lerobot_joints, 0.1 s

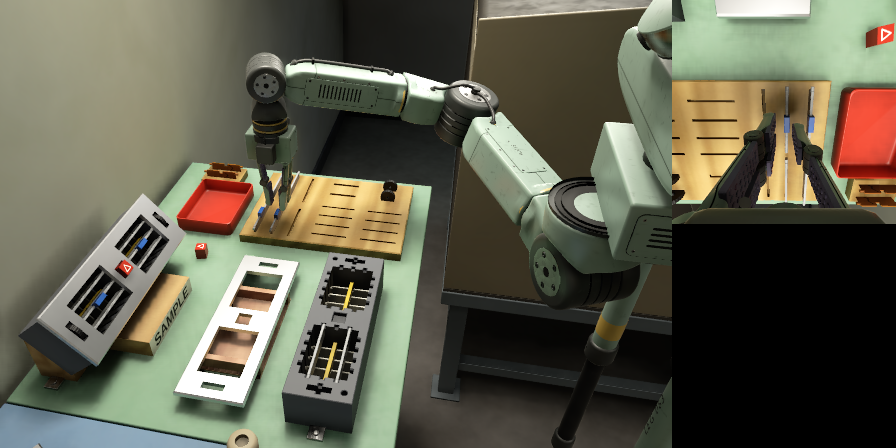R joints 66 100 -79 82 99 -102 -71, 748 -226 61, 0 1 -100, 100 0 0, 19. Torso joints 585. Base. Camera 428 666 706, 18 -78 -61, -98 -21 -2
{"j1.pos": 65.5, "j2.pos": 99.6, "j3.pos": -79.4, "j4.pos": 82.4, "j5.pos": 98.9, "j6.pos": -101.6, "j7.pos": -71.2, "grip.pos": 16, "t1.pos": 584.8, "forward.pos": 0.0, "left.pos": 0.0, "turn_left.pos": 0.0}

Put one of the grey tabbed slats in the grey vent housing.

{"j1.pos": 65.5, "j2.pos": 98.8, "j3.pos": -80.1, "j4.pos": 82.4, "j5.pos": 97.5, "j6.pos": -100.6, "j7.pos": -71.6, "grip.pos": 16, "t1.pos": 584.9, "forward.pos": -0.1, "left.pos": 0.0, "turn_left.pos": 0.0}
